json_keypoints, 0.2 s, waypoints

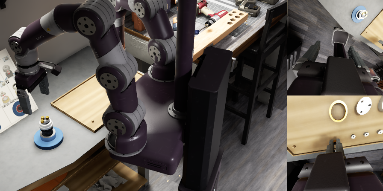R 317 -321 53, 0 0 -100, -33 -94 0, 10. L 371 182 399, 0 0 -100, 0 -100 0, 94. Base. Camera -344 1052 1309, 28 -71 -64, -93 -36 -1
{"right": {"points": [316.5, -320.5, 173.0, 321.6, -306.5, 52.9, 311.5, -334.8, 53.0]}, "left": {"points": [371.0, 182.3, 519.3, 370.8, 125.5, 399.3, 370.8, 239.5, 399.4]}, "base": [0.0, 0.0, 0.000]}

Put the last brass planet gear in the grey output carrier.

{"right": {"points": [338.9, -278.2, 195.0, 341.1, -268.6, 75.0, 334.5, -287.8, 75.1]}, "left": {"points": [371.0, 183.1, 519.2, 371.1, 126.0, 399.2, 371.1, 240.0, 399.2]}}
